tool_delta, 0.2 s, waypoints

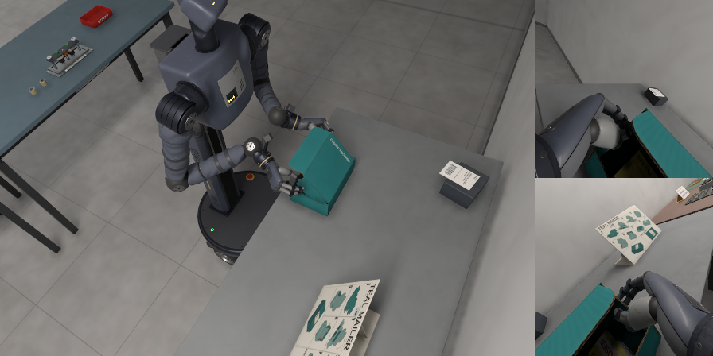R 11 1134 749, 90 42 -13, -15 0 -99, 13, tips 17 34 124, 25 63 125, 6 60 124, -10 42 57, -22 41 51. L 129 1130 940, 54 41 -73, -81 1 -59, 0, tips 16 -39 124, 20 -53 124, 7 -53 125, -10 -43 56, -22 -42 51. Base. Camera 1255, -8 82 57, 100 10 0

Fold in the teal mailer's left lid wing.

R500500501500500500510t498495501i500504500m500505501r500498506l501498505 L497501504499499500500t500469484i501514494m498518489r500500500l500500500 B500500500
